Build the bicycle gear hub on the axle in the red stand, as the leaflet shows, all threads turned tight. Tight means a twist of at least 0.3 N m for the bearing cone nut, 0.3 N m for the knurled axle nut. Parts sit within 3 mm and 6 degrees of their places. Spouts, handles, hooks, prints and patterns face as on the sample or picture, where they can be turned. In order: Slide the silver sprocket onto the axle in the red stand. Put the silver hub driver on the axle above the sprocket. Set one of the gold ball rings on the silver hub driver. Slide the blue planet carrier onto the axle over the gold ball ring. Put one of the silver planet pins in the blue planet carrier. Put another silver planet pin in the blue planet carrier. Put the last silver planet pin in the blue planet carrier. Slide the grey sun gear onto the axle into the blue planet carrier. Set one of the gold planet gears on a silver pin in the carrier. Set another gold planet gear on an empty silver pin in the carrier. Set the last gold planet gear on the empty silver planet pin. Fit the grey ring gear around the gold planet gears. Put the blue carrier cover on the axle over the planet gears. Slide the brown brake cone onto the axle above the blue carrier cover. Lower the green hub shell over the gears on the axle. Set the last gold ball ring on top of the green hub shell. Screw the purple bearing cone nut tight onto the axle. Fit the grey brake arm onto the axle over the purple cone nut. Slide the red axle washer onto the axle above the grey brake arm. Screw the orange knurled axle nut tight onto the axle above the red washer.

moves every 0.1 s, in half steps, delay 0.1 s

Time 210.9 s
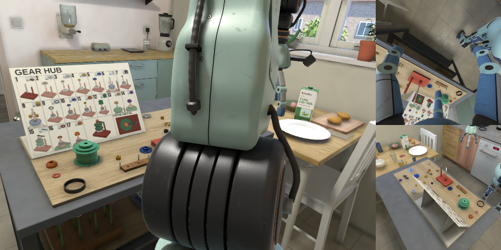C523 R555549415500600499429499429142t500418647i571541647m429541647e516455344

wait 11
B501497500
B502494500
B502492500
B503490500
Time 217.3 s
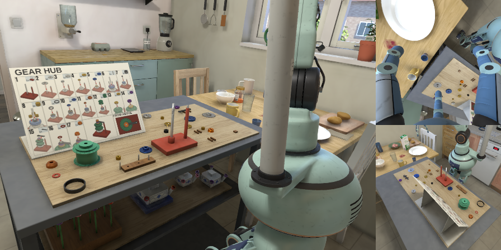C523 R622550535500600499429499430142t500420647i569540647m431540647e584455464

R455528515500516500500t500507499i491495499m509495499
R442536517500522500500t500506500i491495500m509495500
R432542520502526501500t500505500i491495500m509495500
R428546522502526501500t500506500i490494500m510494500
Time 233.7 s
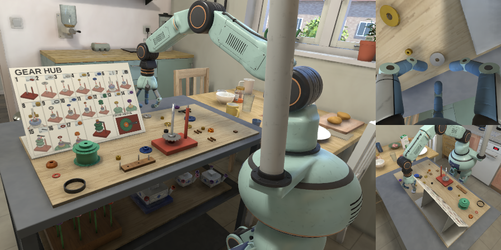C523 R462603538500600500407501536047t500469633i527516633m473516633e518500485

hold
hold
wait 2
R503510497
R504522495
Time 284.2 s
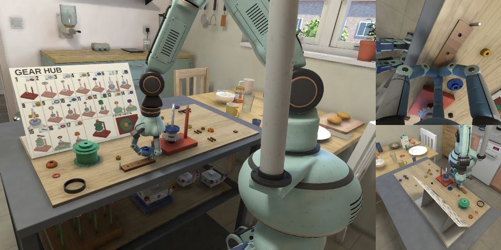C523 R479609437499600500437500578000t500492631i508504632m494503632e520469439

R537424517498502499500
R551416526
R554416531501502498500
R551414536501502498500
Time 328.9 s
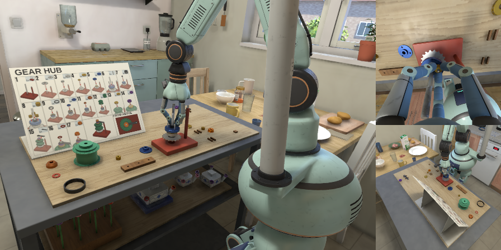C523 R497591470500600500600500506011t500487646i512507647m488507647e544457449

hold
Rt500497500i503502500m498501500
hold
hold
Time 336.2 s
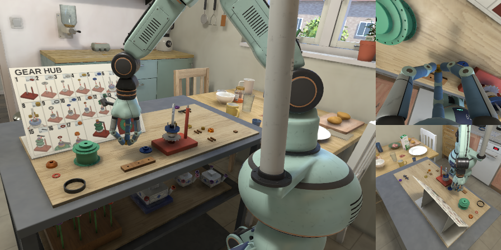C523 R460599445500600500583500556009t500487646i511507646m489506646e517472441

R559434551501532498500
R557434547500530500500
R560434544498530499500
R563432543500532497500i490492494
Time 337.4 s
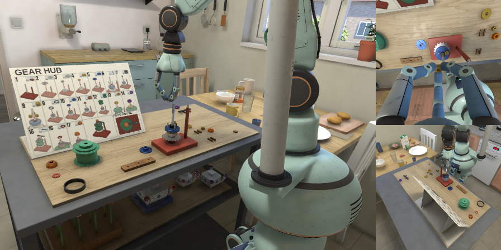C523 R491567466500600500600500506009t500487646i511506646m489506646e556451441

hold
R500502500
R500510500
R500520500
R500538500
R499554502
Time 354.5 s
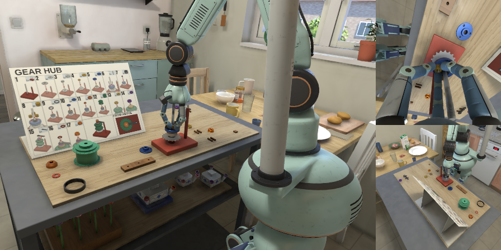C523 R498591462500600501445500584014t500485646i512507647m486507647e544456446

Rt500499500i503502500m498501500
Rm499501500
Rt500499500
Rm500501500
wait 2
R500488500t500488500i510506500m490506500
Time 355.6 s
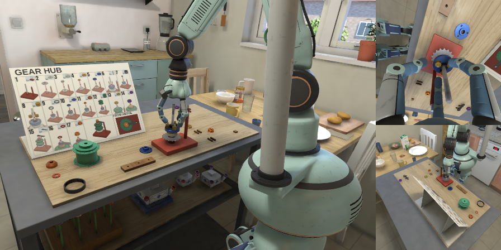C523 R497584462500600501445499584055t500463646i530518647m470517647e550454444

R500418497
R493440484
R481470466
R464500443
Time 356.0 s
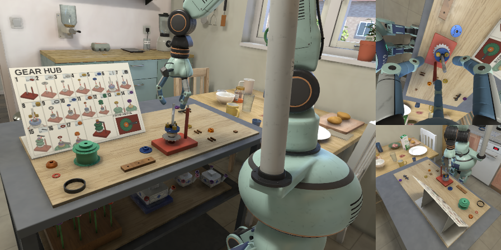C523 R497568461500600501445499584065t500459646i535520647m465520647e561450439

R454524427
R448538422
R442544419
R439546422
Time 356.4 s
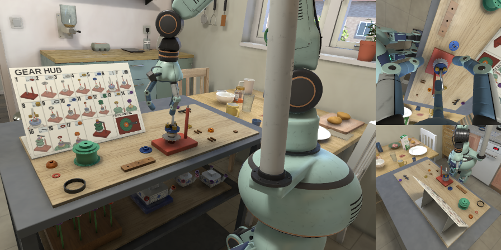C523 R488571446500600501445499584065t500459646i535520647m465520647e554451438

R440544425
R435544424
R432542429
R429542432
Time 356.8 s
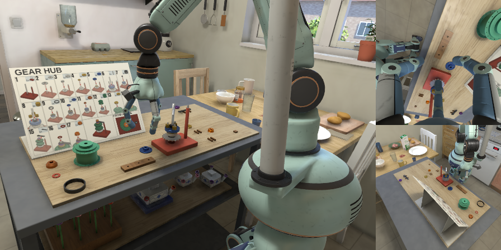C523 R475581430501600502445499584065t500459646i535520647m465520647e537457435

R426540435
R424538438
R421538438497500500500
R419536442
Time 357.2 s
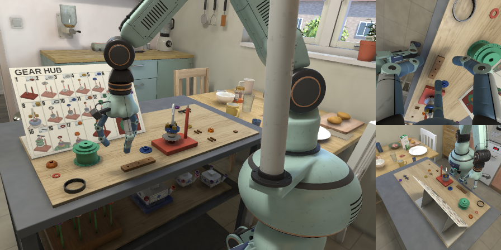C523 R459589415501600502445499584065t500459646i535520647m465520647e521467428

R418532446
R421530451
R430526459
R447518473
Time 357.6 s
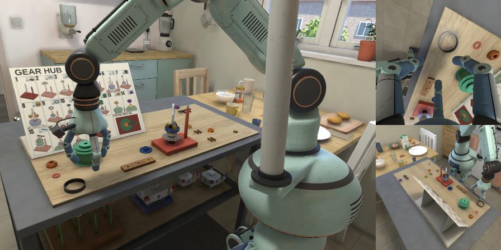C523 R442597403501600501445500584065t500459646i535520647m465520647e507480421

R467510484
R485504493
hold
hold
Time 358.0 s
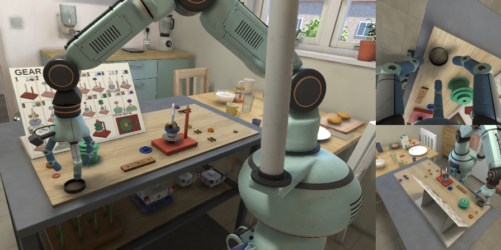C523 R434600399501600501445500584065t500459646i535520647m465520647e502487418

hold
hold
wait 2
R498510499
R498522496
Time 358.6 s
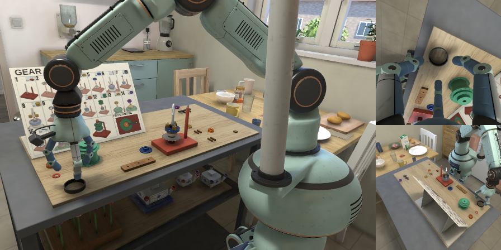C523 R434600399501600501445500584065t500459646i535520647m465520647e502487418

R498538496499500502500
R497546497
R498544499
R500534500
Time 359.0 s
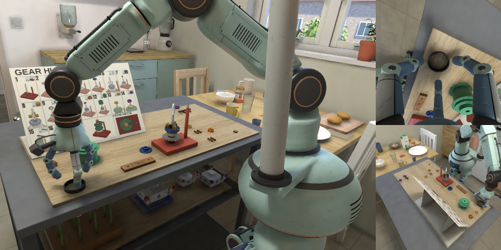C523 R433607398500600500445500584065t500459646i535520647m465520647e500491417

R500526500
R500518500
R500510500
hold
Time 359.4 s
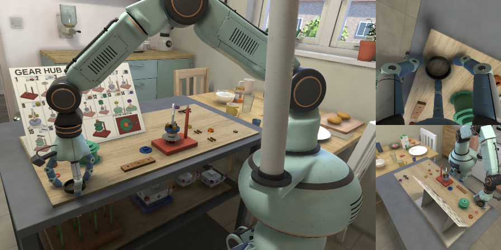C523 R433613398500600500445500584065t500459646i535520647m465520646e498494417

hold
R500504500
R500500500t500504501i495498500m504498501
hold
Rt500505500i495497500
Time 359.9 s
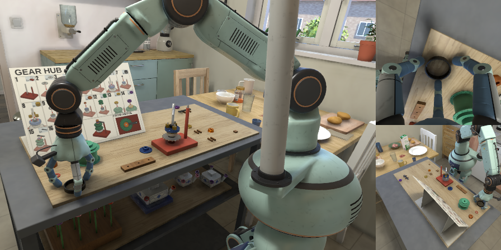C523 R433612398500600500445500584062t500461647i533519647m465519647e498494417

Rt500506500i496497500m505498500
Rt500506500i496497500m505498500
Rt500506500i495497500m506497500
Rt500500499i499500500
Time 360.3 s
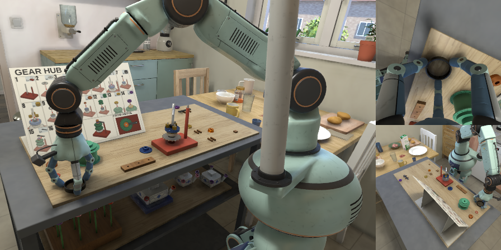C523 R433612398500600500445500584054t500467647i529517647m466519647e498494417

Rm506497499
Rt500505498i496497498
Rt500511498i489493496m512494496
Rt500515496i483490493m518490494
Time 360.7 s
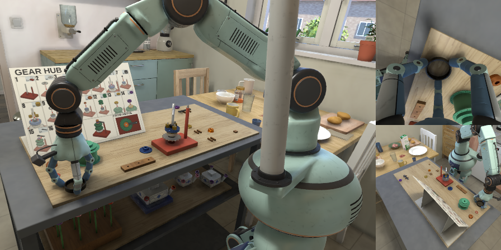C523 R433612398500600500445500584052t500468646i528516647m467518647e498494417

Rt500515496i482489493m519489493
hold
Ri482490493
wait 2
R500488500
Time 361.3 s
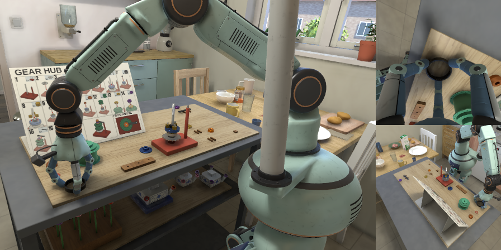C523 R433612398500600500445500584049t500470646i527516646m468518647e498494417

R505474504500498500500
R519458518500494500500
R532446536500488500500
R545440552500484500500
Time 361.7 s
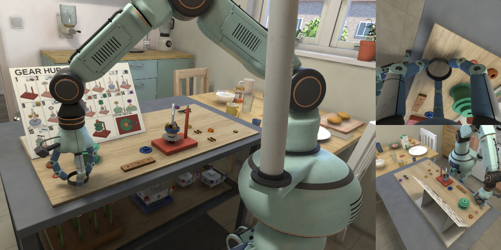C523 R436606401500600500443500582049t500470647i527516646m468518647e500490418

R555440563500482500500
R559440566500482500500
R561442568501482498500
R561444568501482498500
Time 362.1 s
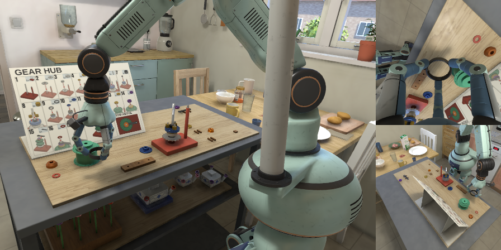C523 R447593414499600500432500573049t500470647i527516646m468518647e512475426

R560444569501482498500
R560446569501482498500
R563448569501482498500t500514495i482491494
R564450570501482498500
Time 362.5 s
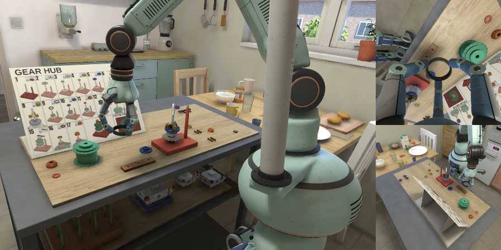C523 R461581429499600500423499563049t500470647i527516646m468518647e527463434

R566452571501482498500
R566458571501482498500
R570464572501480498500
R572470574501480498500
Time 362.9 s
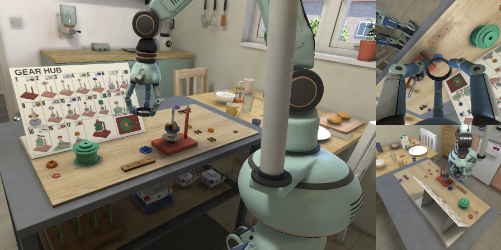C523 R475571445499600499414499552049t500470646i527517647m468518647e543455439

R572476574501482498500i482491493m518490494
R568488568501484498500
R563496559501486498500
R546500542501490498500
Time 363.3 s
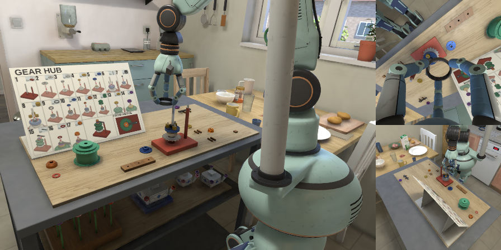C523 R491567460499600499408499540049t500470646i527517647m468518647e556451440

R527502527501494498500
R511504512
hold
R500500500503500500500
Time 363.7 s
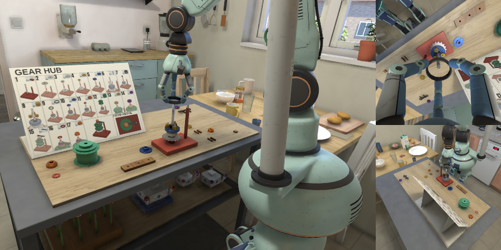C523 R496567465499600499407500536049t500470646i526517647m468518647e560450440

hold
Rm519491494
hold
R499510502498500499500
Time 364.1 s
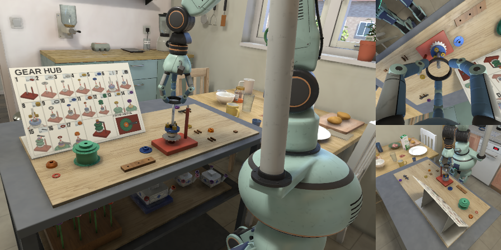C523 R496567465499600500407499536049t500470646i527517647m468518647e560450439

R499522502
R499542502
R500560500
R500568500
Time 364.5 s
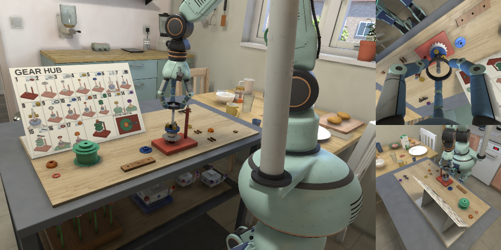C523 R496574465500600500407500536049t500471646i527517647m469519647e556451441

R500566500
R502550501
R500528500
R500514500
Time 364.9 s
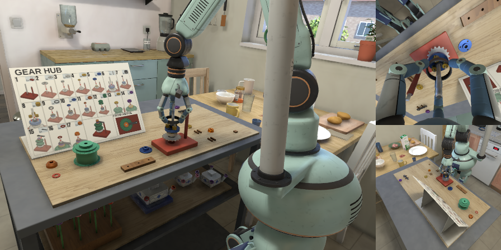C523 R496586465500600500407500536049t500471646i527517647m469519647e547455445

hold
hold
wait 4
R501502498
R503506500501500498500
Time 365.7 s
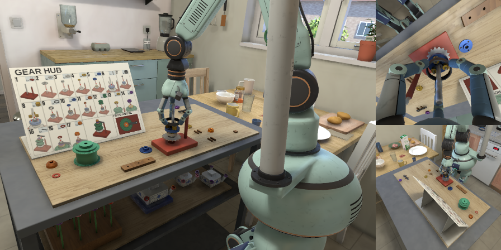C523 R496587465500600500407500536049t500471646i527517647m469519647e546455446

R502508501
R500508500
R500510500
R500512500
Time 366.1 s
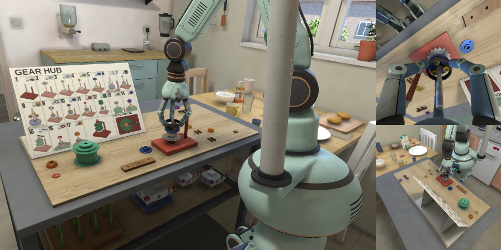C523 R496589465501600500407500536049t500471646i527517647m469519647e545456446

R500510500
hold
hold
hold
R500502500
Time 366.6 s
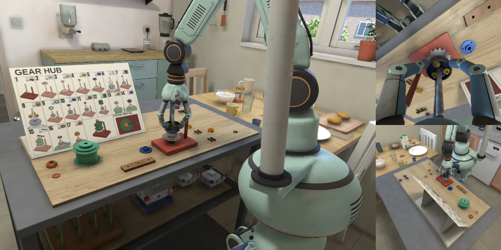C523 R496591465501600500407501536049t500471646i527517647m469519647e543457447

R500506500
R500508500t500514494i482492493m518491494
R500508500
hold
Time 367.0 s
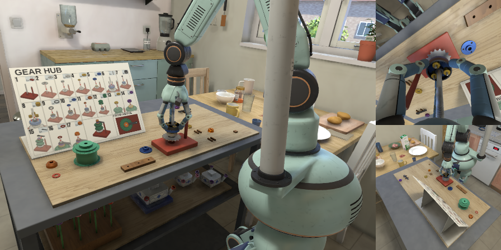C523 R496592465501600500407500536049t500471646i526517647m468519647e543457447

hold
Rt500512496i483491494m518491495
Rt500503501i491495499m511495499
Rt500484506i508504504m493505504
Rt500465505i528514504m478513503
R500504500t500455501i542522500m463521499
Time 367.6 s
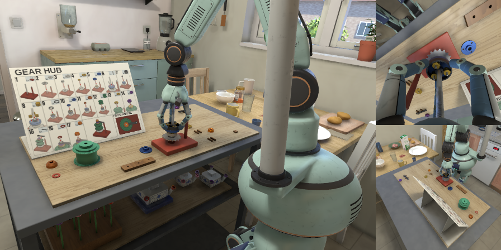C523 R496592465500600500407500536052t500469648i527518648m467520648e542457447

Rt500463496i537519496m468517496
Rm480511496
Rt500491497
Rt500496499
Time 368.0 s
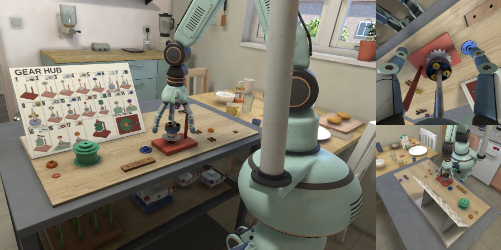C523 R496592465501600500407500536140t500422648i567539648m432539648e542457448

Ri502501500
Rt500497499
R500498500t500509500i491495500m508495500
R500494500t500512500i489494500m510494500
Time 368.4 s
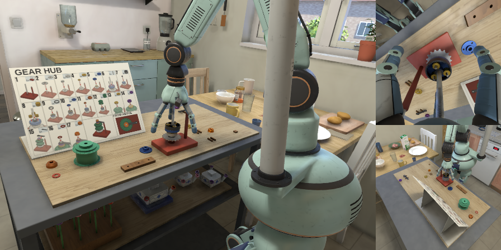C523 R496592465501600500407500536142t500418647i571541647m429541647e542457448

R500488500t500512500
R500478500t500508499i491495499m508495499
R500468500t500506500i491494500m509495500
R500458500t500505500i490494500m509494500
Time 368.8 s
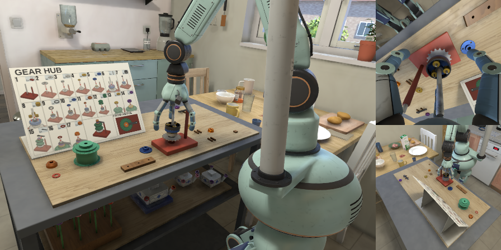C523 R496590465501600500407500536122t500431647i559535647m440535647e544456447

R500450500t500506500i490494500m510494500
R500444500t500507500i490494500m509494500
R500442500t500508500i490494500m510495500
R500446500t500508500i490494499m510494500
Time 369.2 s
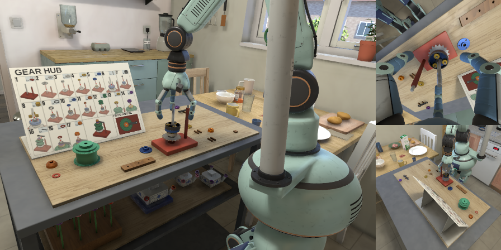C523 R496579465500600500407500536098t500439647i547527647m452528647e552453443

R500452500t500508500i490494495m510494497
R498462499t500508500i490494491m510494492
R497476497t500508500i489494487m510494488
R491490495t500511496i490494490m510494488
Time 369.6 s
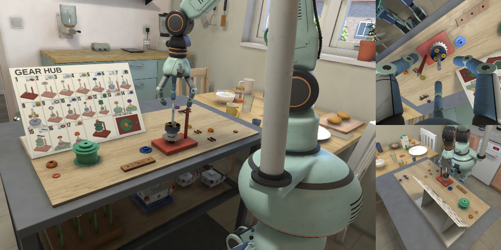C523 R496568465500600500407500536072t500448647i535520642m464521644e559450440

R485504496t500512492i490495494m510494492
R481518495500502500500t500512489i497498498m509495497
R478530492t500512489i495497499m504498499
R473540489500502500500t500510493i497498500m503498500
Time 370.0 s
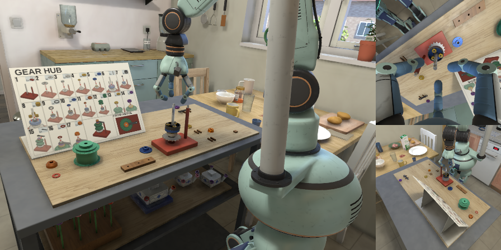C523 R493569464501600500407500536045t500463640i524514633m476514633e557451441

R470546489t500508496
R469552488499504502500t500506499
R468554489t500495503i498499499m502499499
R468552489500502500500t500493502i499500500m501500500
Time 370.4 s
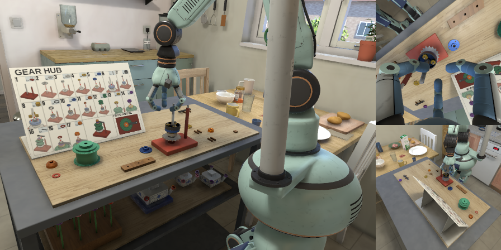C523 R487579461501600500408501538034t500474632i521512633m479512633e546455444

R469552488500502500500t500503499i500501500
R469554488502504501500i501500501
R470552489t500507498
R473548489499502502500
